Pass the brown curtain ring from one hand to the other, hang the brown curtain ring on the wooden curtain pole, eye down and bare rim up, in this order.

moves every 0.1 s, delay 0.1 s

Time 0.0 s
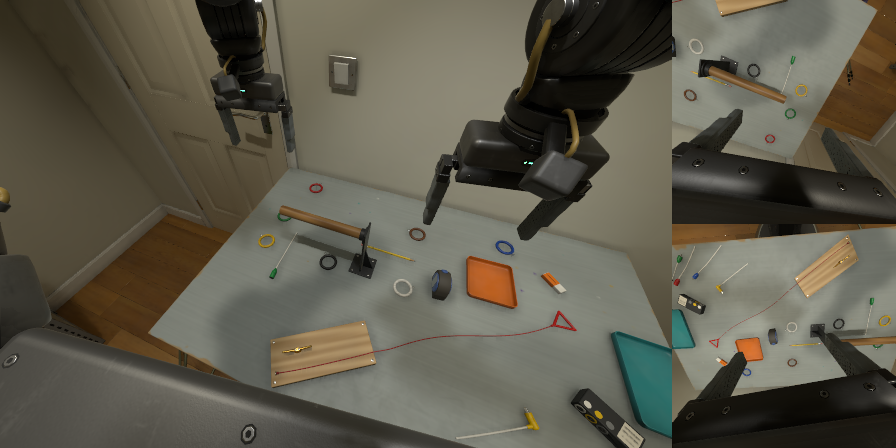C550 R547566304500600500403500523110e592472260 L464573365500600500403500523110e418494322

hold
R500502501500501500500
R501505504500503500500e504505508
R503511510500507500500e508512518
R505518516500512500466e508515524
R508527523500517501500e504517529
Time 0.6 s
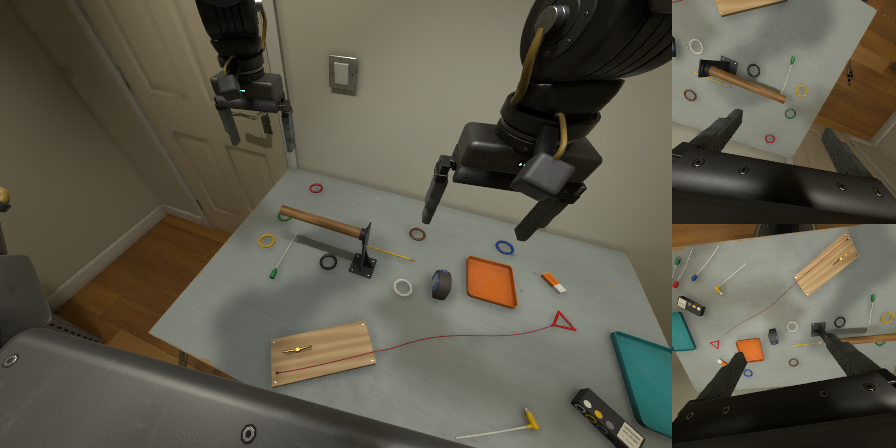C550 R547567305500600500404500527110e594474264 L464573365500600500403500523110e418494323

R510534530500521501500e501520532
R511540536501526501500
R512545540501529500500
R513547541501530500500
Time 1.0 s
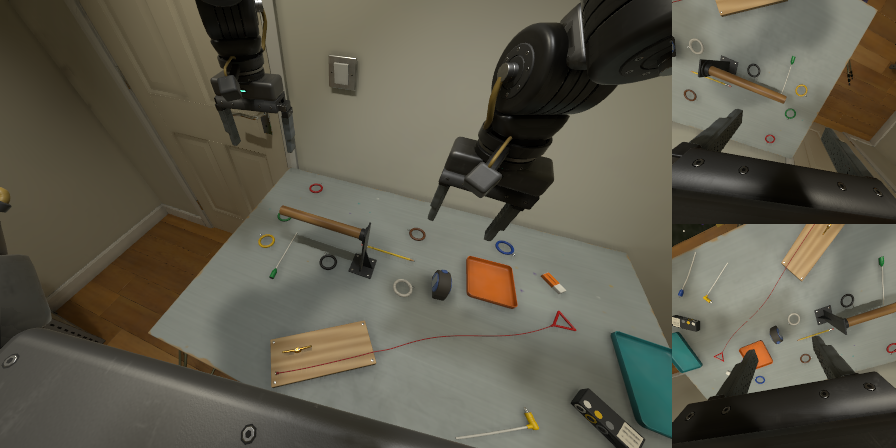C550 R550578314499600500412499548076e595483276 L464573365500600500403500523110e418494322

R514548542500531501500e507545542
R514548542501531501500e509548539
R513548542501531501500e507549535
R513547542501531501500e505552533
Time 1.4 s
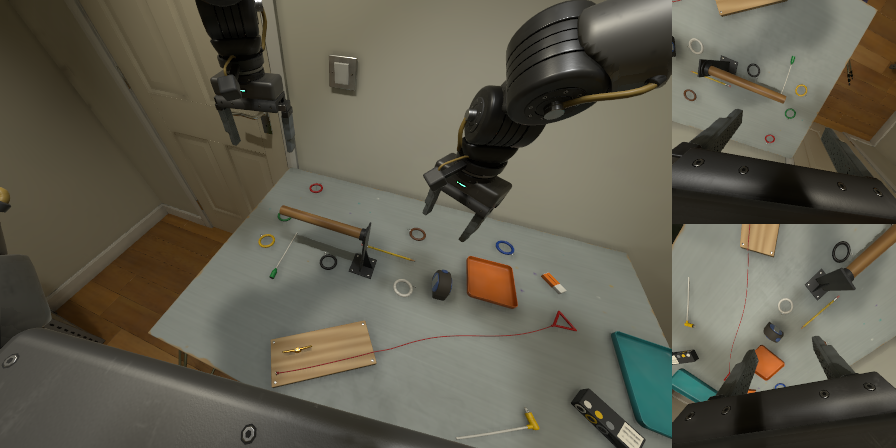C550 R556599332498600500444499583076e597499292 L464573365500600500403500523110e418494322

R513547542500531501500e503552529
R513548543500531501500
R514549543501531501500
R513548543501531501500e492554522
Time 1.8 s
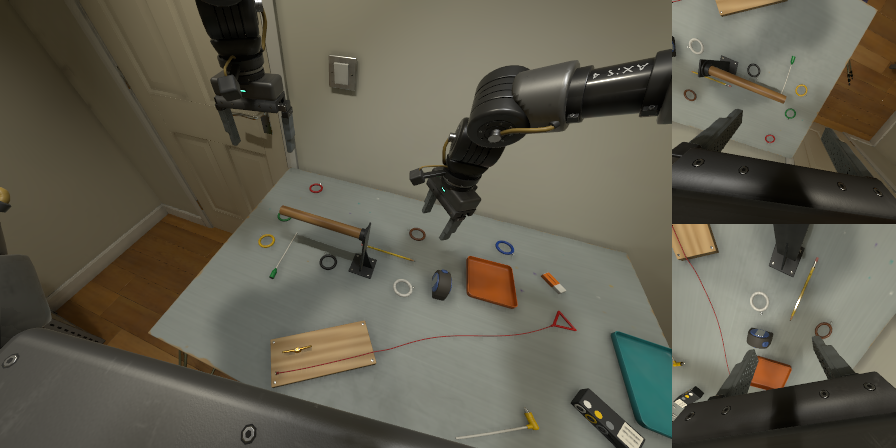C550 R562618349497600500482499598076e597519304 L464573365500600500403500523110e418494322

R513548542501531501500e489557520
R512546541500530501500
R512543539500528501500
R510536533501524501500
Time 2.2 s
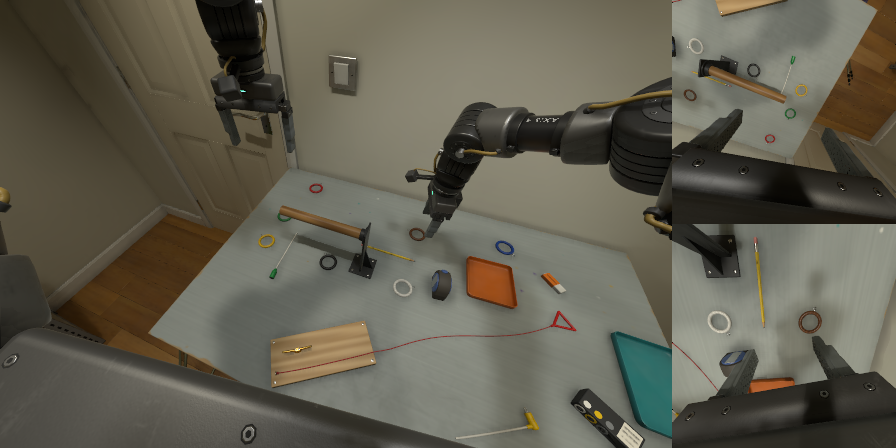C550 R567637365496600501524500597076e592540312 L464573365500600500403500523110e418494322

R507530527501520501500
R506521520501514500500
R503513513501509500500
R502506508501505500500
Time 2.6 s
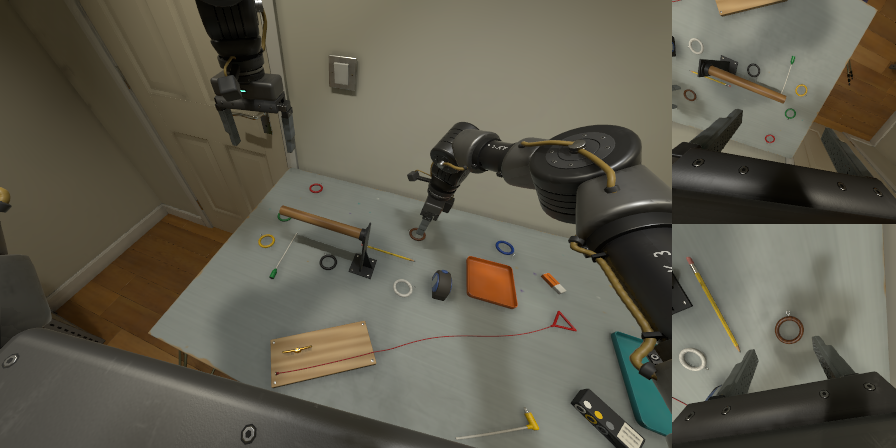C550 R570649376495600502550501587076e582556316 L464573365500600500403500523110e418494322

hold
hold
hold
R500503500
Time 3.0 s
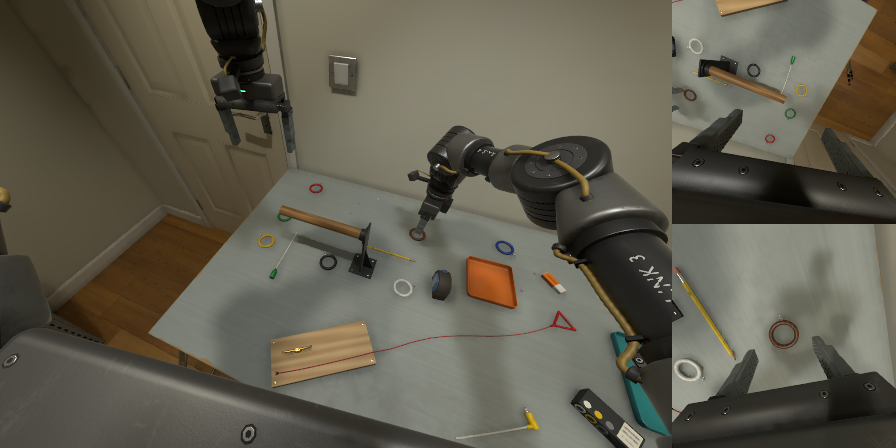C550 R571651378495600503554500584076e579559316 L464573365500600500403500523110e418494322

R500507500
R499514500e494515499
R499518501e490520500
R498523500e488523499
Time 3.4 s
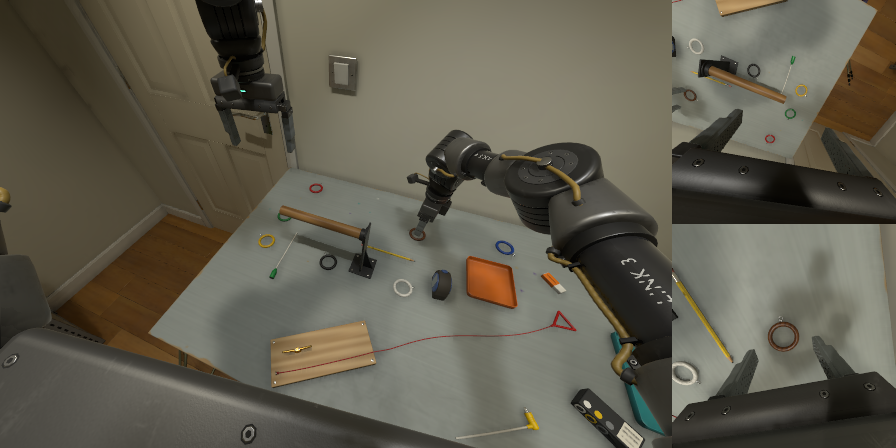C550 R571655378495600503554500584076e578561317 L464573365500600500403500523110e418494322

R498523501e488521499
R499520500e490518498
R500515500e493514498
R500510500e495509498
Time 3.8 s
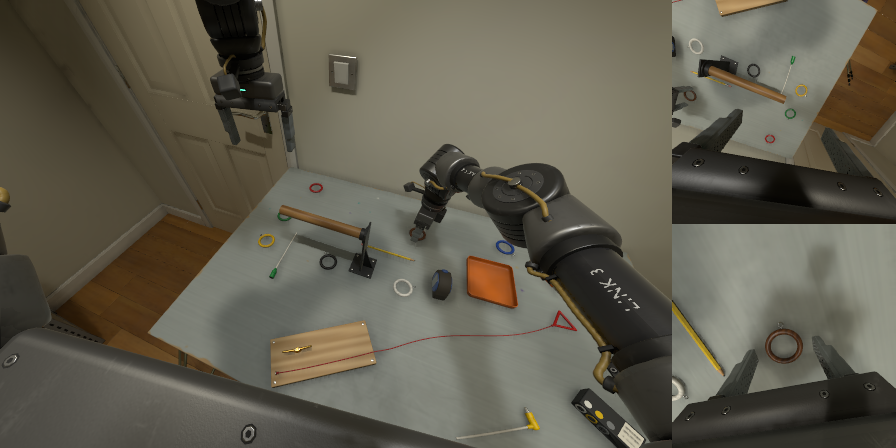C550 R570663378495600503554500584076e574569316 L464573365500600500403500523110e418494322

R500507500e496507499
Re497504499
hold
hold
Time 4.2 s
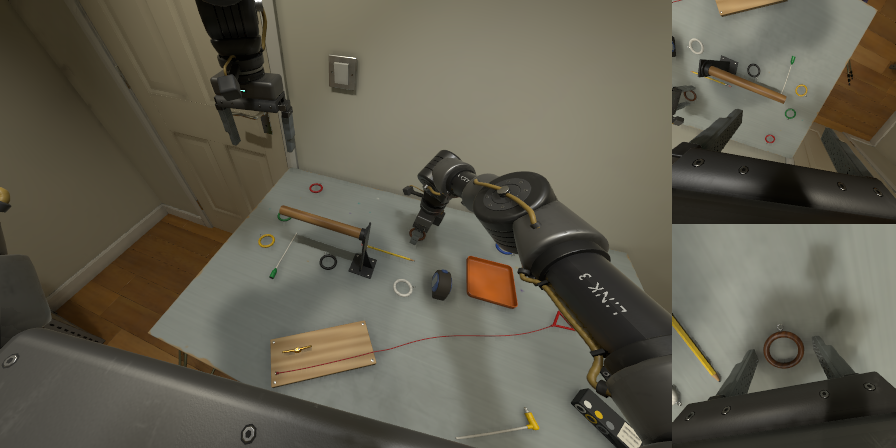C550 R570665378495600503554500584076e572573316 L464573365500600500403500523110e418494322

R500499500501500500473
hold
hold
hold
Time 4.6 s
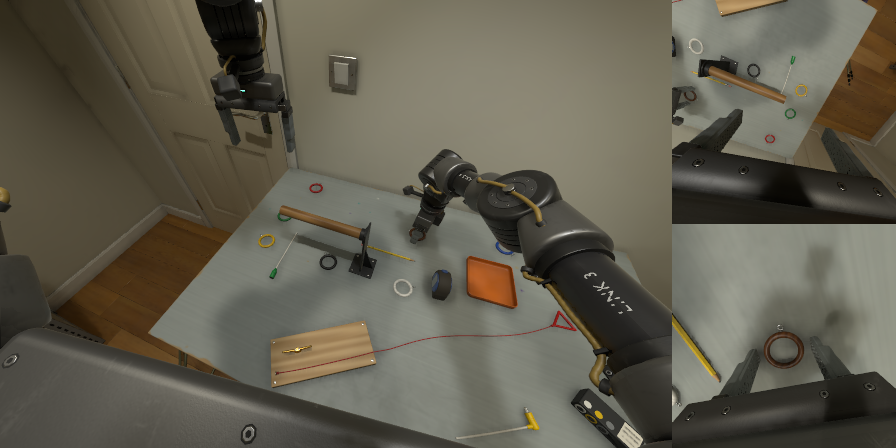C550 R570665378495600504554499584063e573572316 L464573365500600500403500523110e418494322

hold
hold
hold
R500500500500500500494
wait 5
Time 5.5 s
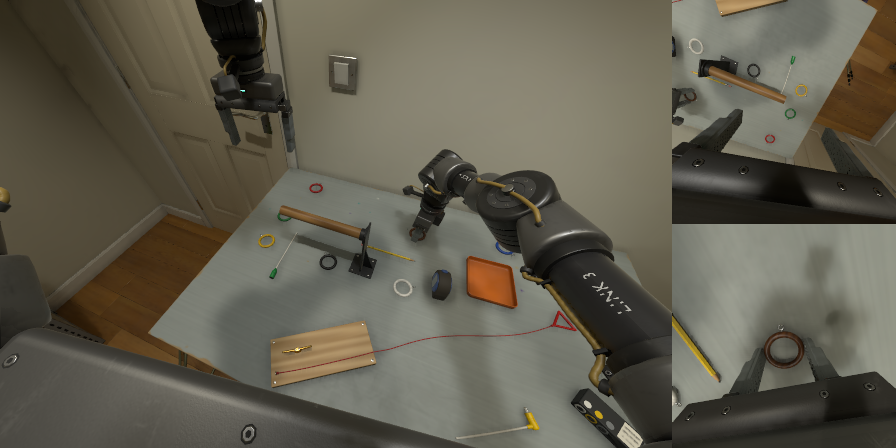C550 R570665378495600503554499584054e573572316 L464573365500600500403500523110e418494322

R500495500 L500501500
R500489500500501500500 L501502501501500499500
R497481500500503501500 L502505503503500497500
R491475500499507503500 L502508504504499496460
R484470502500512506500 L503511506505499495460
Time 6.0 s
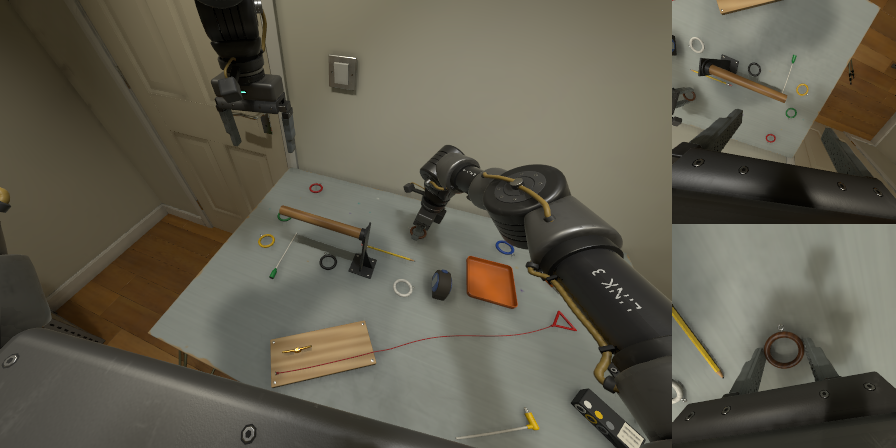C550 R570662378495600504555500583054e575569316 L464574366502600501403501523110e417495323

R477468504500516509500 L503512507506499494460e481515506
R471471505499521512500 L505513509507500493460e477520507
R466473506498525514500 L505514509507499492460
R463477506497526515500 L504515509507499492460
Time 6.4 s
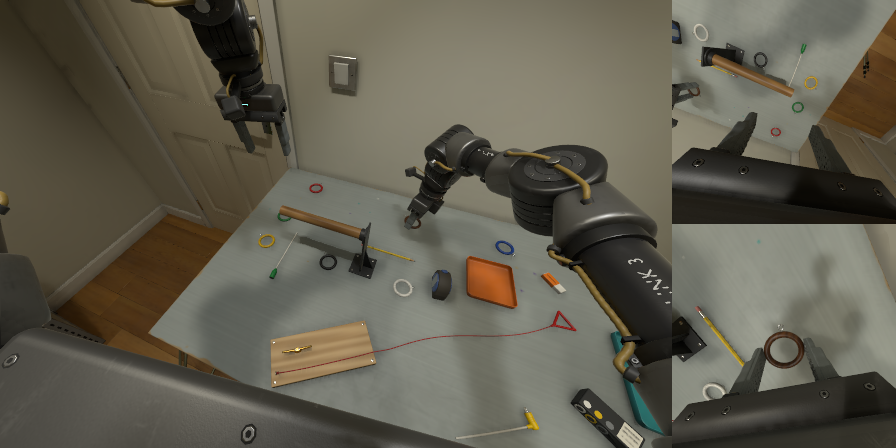C550 R561650380485599506571506570054e579561316 L466579369509599509403507522065e410500325

R462478507497526515500 L504514509507499493500
R462480507496527516500 L504514508507499493500
R463483507494526516500 L505513508507499492500
R463485507493525516500 L505514508507499492500
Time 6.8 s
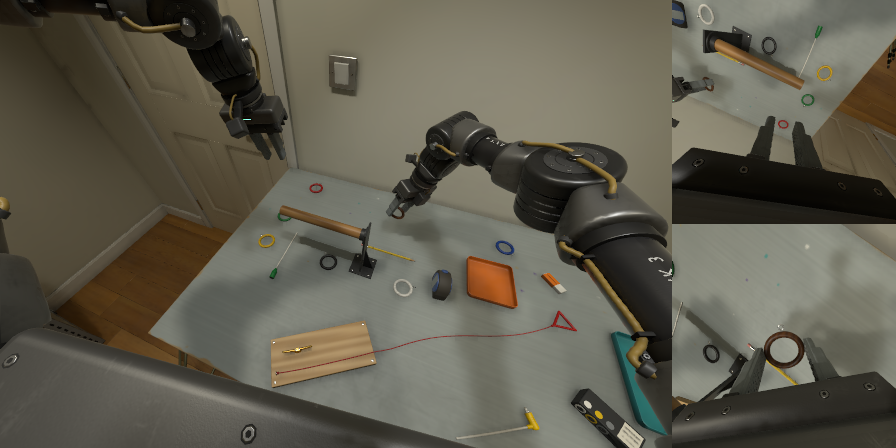C550 R547641383469594510588525540054e581560316 L468585372519597518403515522025e403507326

R461488507492525517500 L504514509507500493500
R462489507492525517500 L503515509507499493500
R463491507491524517500 L504514509507499492500
R464490507490523517500 L505513508506499492500
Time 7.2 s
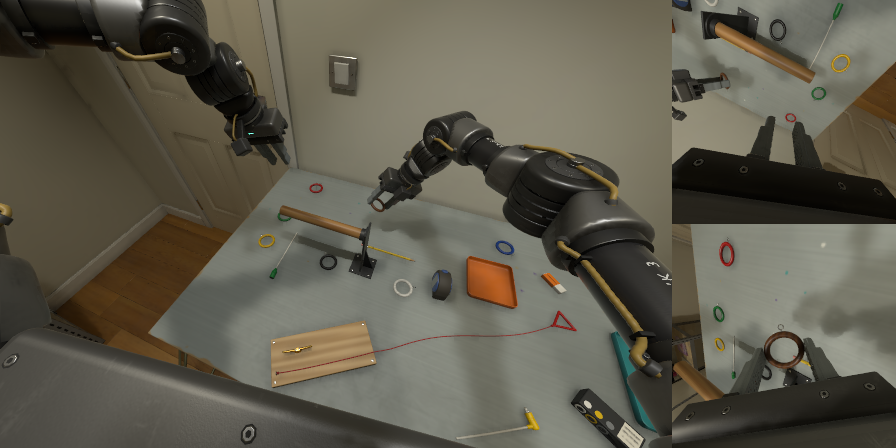C550 R534636385454588514589545509054e580564316 L469590375527593526405521523025e397513327

R463490506489522518500 L505513508507500493500
R462490506487521518500 L504513508507500493500
R462490506487520519500 L504514508507499492500
R462490507486520519500 L504513509506499492500
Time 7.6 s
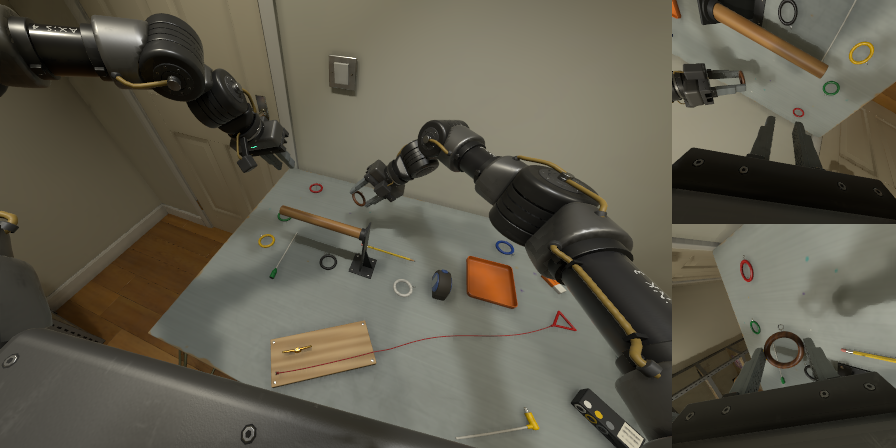C550 R517632388438576519571565472054e576570316 L471596379537586535408530524025e392521328

R463490507485520519500 L505514508506499493500
R464490507484518519500 L506514509505500495500e496515503
R464490506483517519500 L507515508504500496500e500512504
R464490506483516519500 L508515509
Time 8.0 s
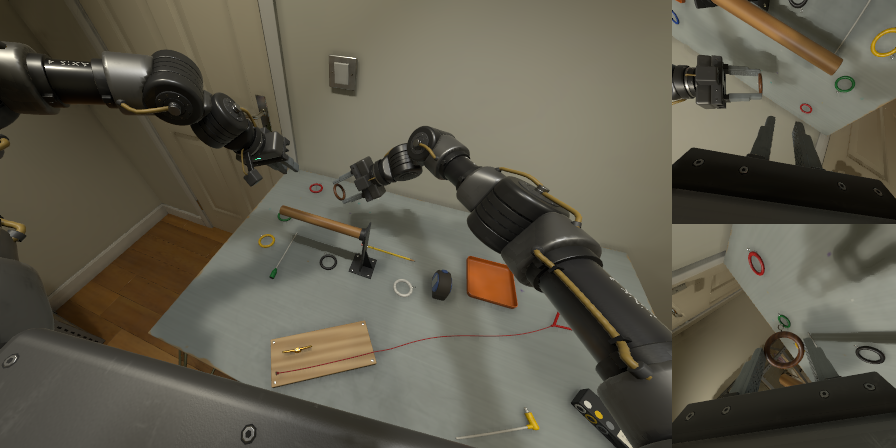C550 R503628391426562523541571442054e570575315 L473601382544579542410536526025e388528329

R466490506483514519500 L508515508
R471491506486512516500e476502498 L508512507501500499500
R477492505488510513500e485503498 L507510506
R483495503492507509500e494506498 L505507504
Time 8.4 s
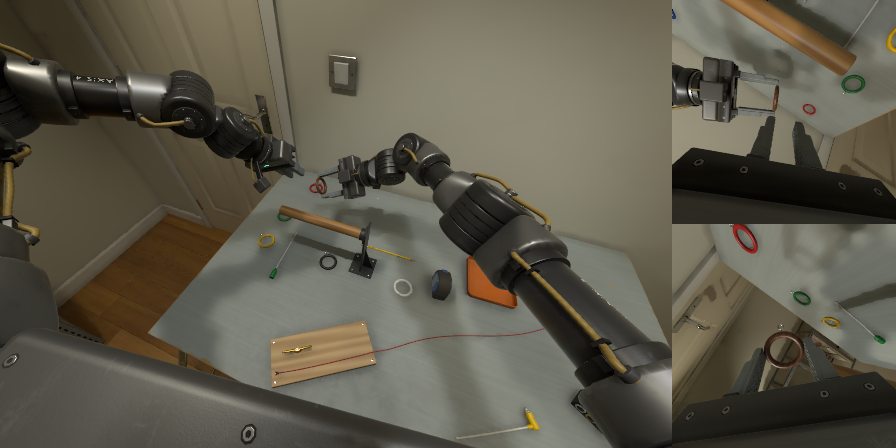C550 R489624394416548526511562422054e559576315 L476607386546577544411538526025e391532331

R490497502495504506500e497504499 L503504502
R495499501e499503499 L501502501
R499499500499501501500e500501500
L500500500
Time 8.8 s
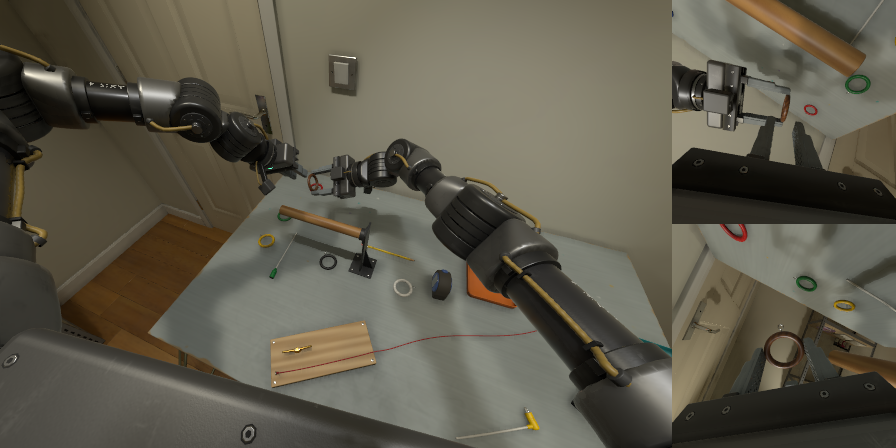C550 R484623395414542529499555417054e557577315 L477609387546577544411538526025e392533333

hold
hold
L502503501
L504506503
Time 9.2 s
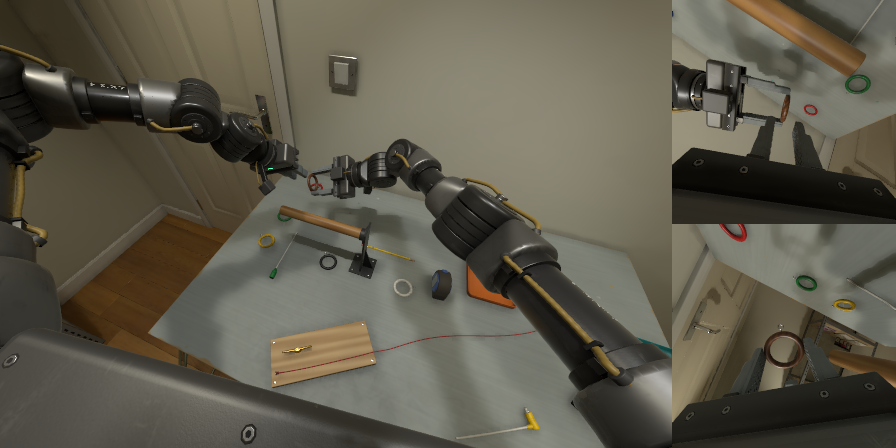C550 R484623395414542529499555416054e557577315 L477609387546577544411538526025e392534333

L507512506500500501500
L509516509
L509518510
L509517509
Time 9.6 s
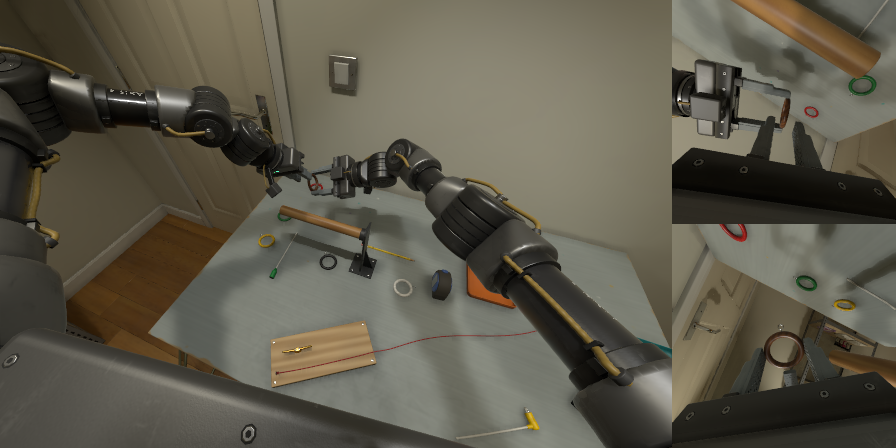C550 R484623395414542529499555416054e557577315 L480614390545577544411537526025e395536335

L506511506
L504506504
hold
hold
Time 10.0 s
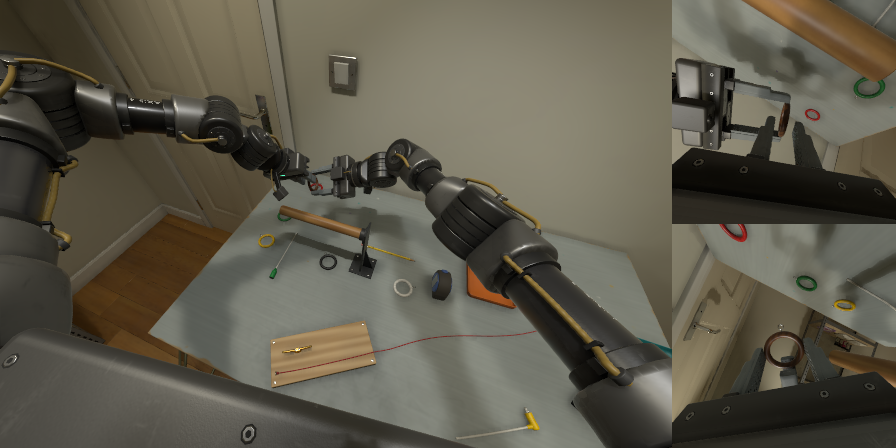C550 R485623395414542529499555416054e557577315 L483619392545577544411537526025e399539337

hold
R500500500 L500500500500500500474
hold
hold
hold
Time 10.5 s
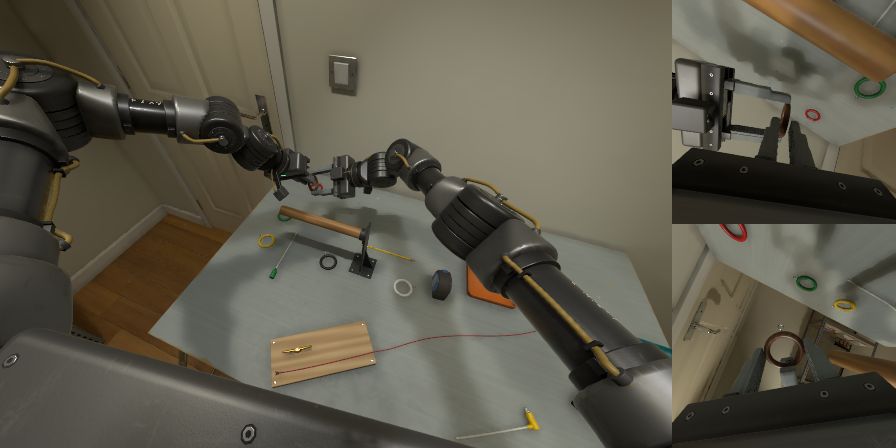C550 R484623395414542529499555416054e557577315 L483619392546577544411537527014e399540338

hold
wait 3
R500500500500500500523
hold
hold
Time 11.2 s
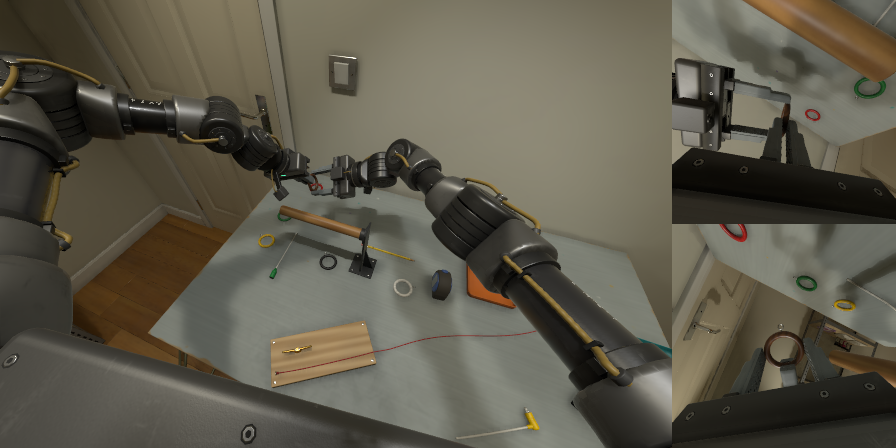C550 R484623395414542529499555416054e556577315 L483619392545577544411537526007e399540338

hold
hold
hold
R502499499
R504497498
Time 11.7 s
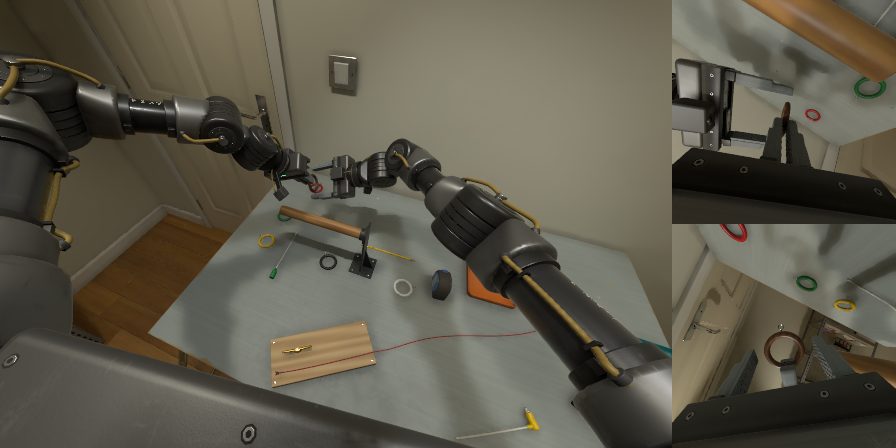C550 R484623395414542529499555416077e556577315 L483619392546577544411537527007e399540338

R509495496 L498500499499500501500
R515492495 L495500498498500502500
R521490493500500501500 L487501496497501505500e496499498
R525487492501500501500 L476503493494503509500e495497497
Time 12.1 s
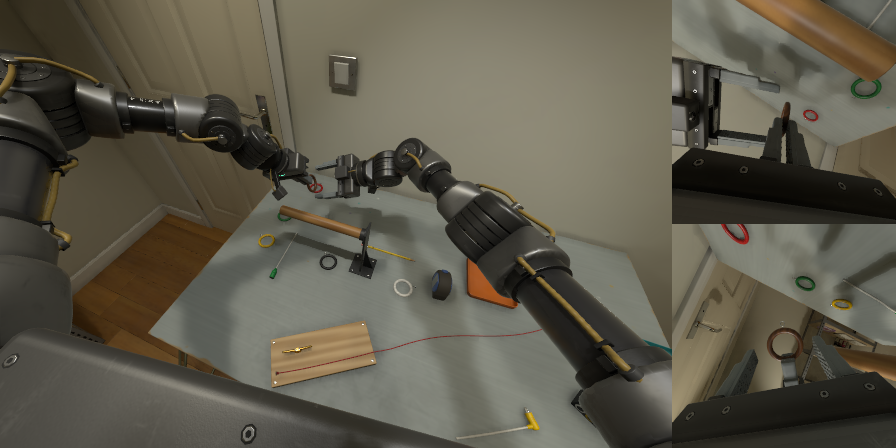C550 R489621394414543529499555416077e563581314 L481619392544579543410536526007e399539337

R525487491 L464505488491505514500e496490496
R523488492 L455506485487506517500e500482496
R519490493 L453507481485507520500
R515492494 L457508477484508522500
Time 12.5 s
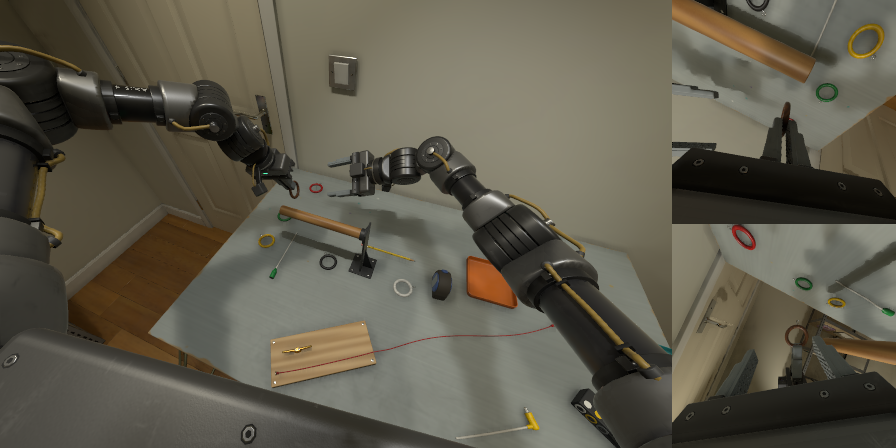C550 R498616390414542530498556417077e577586312 L467621388531590529407523529007e397536336

R510495496 L468507476485507521500
R506497498 L479505477487506517500e522494508
L489503481490505513500e517499507
L495502486493503509500
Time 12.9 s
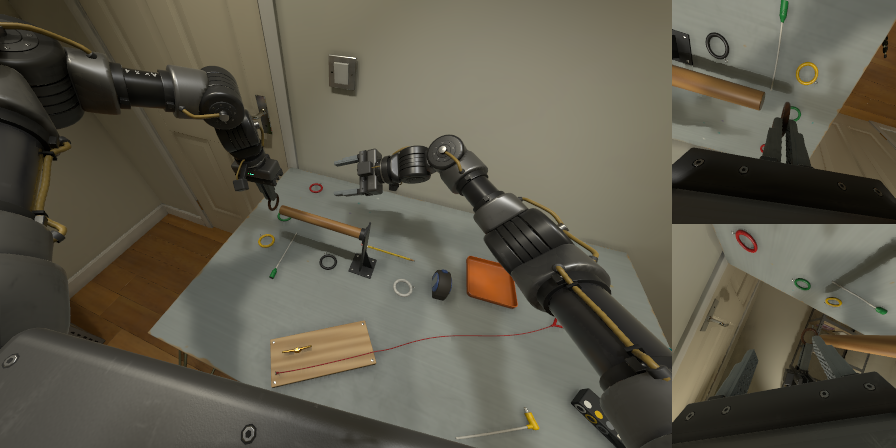C550 R502614389414542529498556417077e581587310 L455623379509599510406505535007e403531337

L498501492496502505500
R500500500
hold
hold
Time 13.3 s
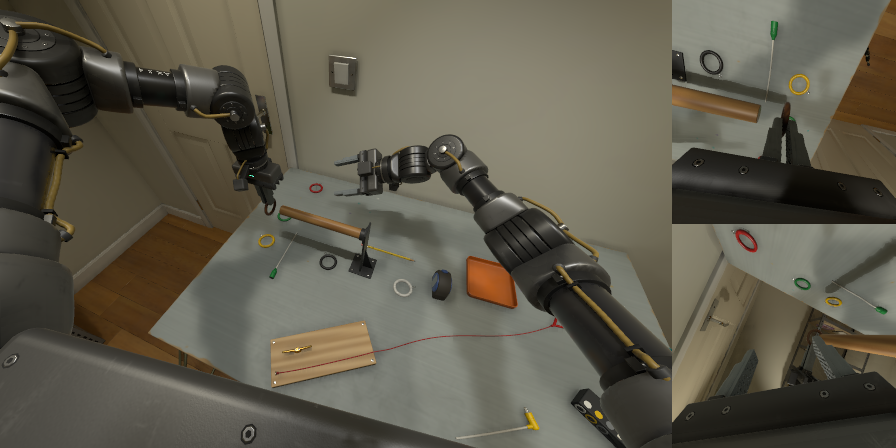C550 R502614389414542529499556417077e582587310 L454624376503600505407501537007e407531339

hold
L502500499
L504500498
L508499497
L511499496500501501500
L514499494
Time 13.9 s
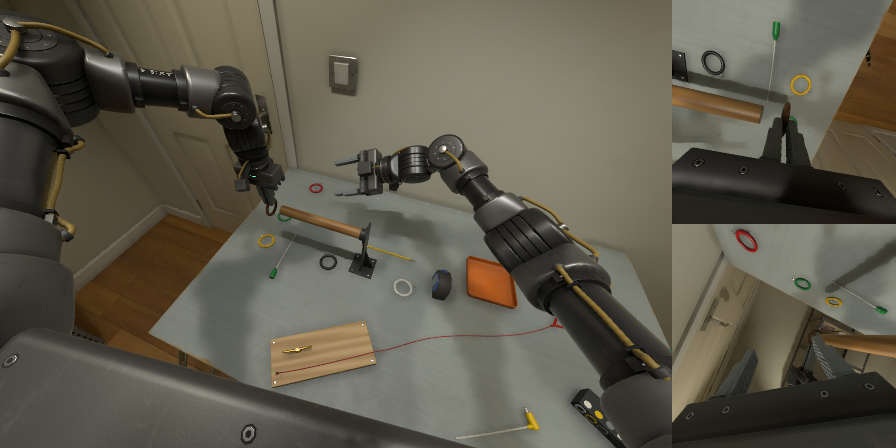C550 R502614389414542529499556417077e582587310 L456624375503600505407501537007e408531339

L517499493
L520499492
L523499491
L526500489
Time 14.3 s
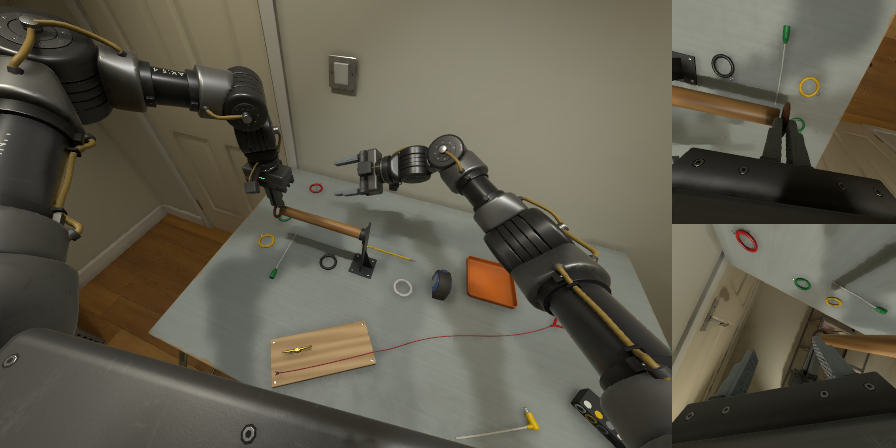C550 R502614389414542529499556417077e582587310 L462624373502600505407500538007e412530340

L528500489
L530500488e523499505
L528501489e522498504
L522502491
